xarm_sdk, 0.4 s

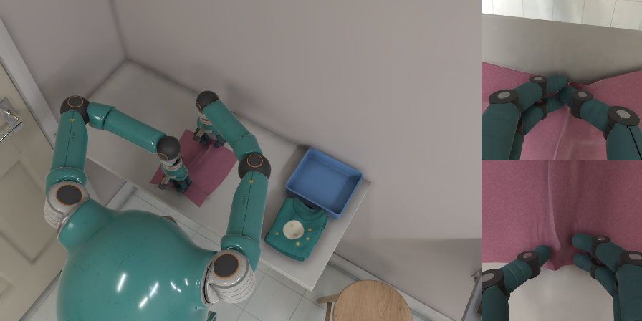R 573 72 817, 0 1 -100, 11 99 1, 22, tips 0 -20 145, 12 19 147, -12 20 147. L 372 95 815, -1 -3 -100, 10 99 -3, 0, tips 0 5 142, 12 -3 144, -12 -4 145. Base. Camera -254 -399 2280, 47 20 -86, 40 -92 1
right.set_servo_cartesian([573.0, 71.9, 817.3, 179.5, 0.1, 173.5])
right.set_gripper_position(150)
right.move_thumb(0.0, -19.9, 145.4)
right.move_index(11.5, 19.1, 146.8)
right.move_middle(-11.5, 19.7, 146.7)
left.set_servo_cartesian([371.8, 94.8, 815.3, -178.1, -0.1, 174.3])
left.set_gripper_position(0)
left.move_thumb(0.0, 5.3, 142.5)
left.move_index(11.5, -3.1, 143.9)
left.move_middle(-11.5, -3.6, 144.8)
base.move(0.0, 0.0, 0.0)

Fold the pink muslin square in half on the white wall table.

right.set_servo_cartesian([572.9, 71.8, 813.7, 179.3, 0.0, 173.5])
right.set_gripper_position(0)
right.move_thumb(0.0, 12.4, 128.6)
right.move_index(11.5, -8.4, 134.9)
right.move_middle(-11.5, -7.1, 134.7)
left.set_servo_cartesian([372.3, 94.9, 815.1, -178.1, -0.1, 174.3])
left.move_thumb(0.0, -19.1, 126.2)
left.move_index(11.5, 14.8, 133.6)
left.move_middle(-11.5, 18.1, 132.3)
